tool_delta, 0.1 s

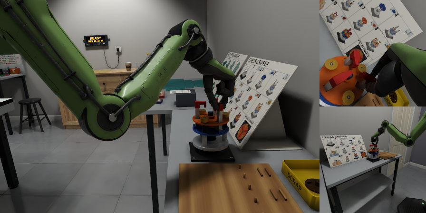R 163 184 629, 5 99 -12, 91 0 42, 3, tips 15 35 124, 15 61 126, 7 45 64, -10 42 57. Base. Camera 352, -1 27 96, 100 5 0

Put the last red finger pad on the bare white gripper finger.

R500500501500500500504t500496500i500502499m500499500r500499501 B500500500
